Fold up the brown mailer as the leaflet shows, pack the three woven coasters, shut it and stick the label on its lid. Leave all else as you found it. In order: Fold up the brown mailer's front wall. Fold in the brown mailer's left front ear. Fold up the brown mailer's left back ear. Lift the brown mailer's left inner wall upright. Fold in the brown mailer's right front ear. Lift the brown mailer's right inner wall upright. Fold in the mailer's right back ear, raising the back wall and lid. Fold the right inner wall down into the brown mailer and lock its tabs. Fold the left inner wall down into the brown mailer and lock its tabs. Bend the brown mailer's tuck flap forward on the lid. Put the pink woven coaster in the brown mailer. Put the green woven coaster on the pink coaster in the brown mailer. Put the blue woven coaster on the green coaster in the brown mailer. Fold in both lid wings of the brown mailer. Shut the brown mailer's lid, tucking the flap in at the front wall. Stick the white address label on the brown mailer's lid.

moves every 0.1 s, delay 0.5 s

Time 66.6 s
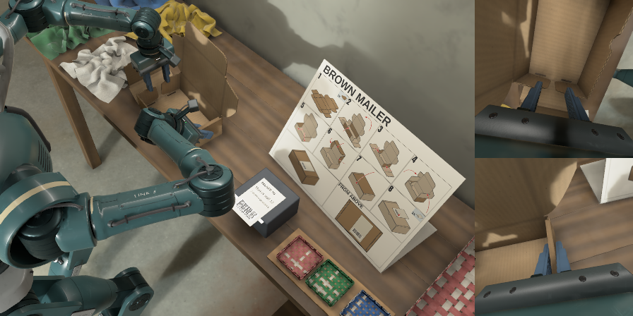C555 R476766457559569542558499419010e483707376 L439759495500600501420501440045e365704507

hold
hold
hold
hold
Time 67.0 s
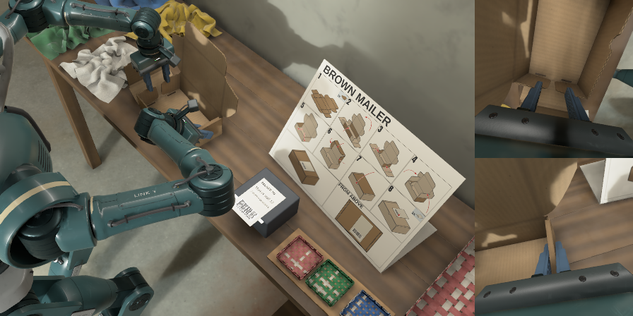C555 R476766457559569541559498419010e483707376 L439759495500600501420501440045e365704507

hold
hold
hold
hold
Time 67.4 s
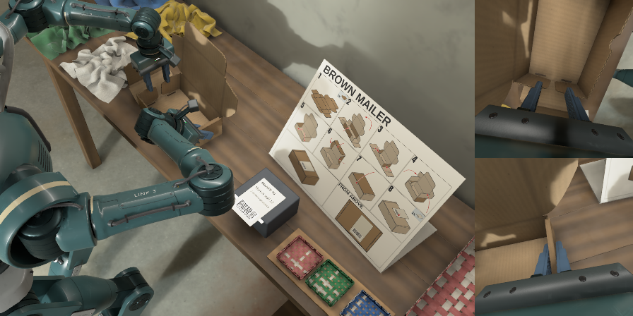C555 R476767457559570541558498419010e483707376 L439759495500600501420501439045e365704507

hold
hold
R501516502500500496500
R501516502502500493500
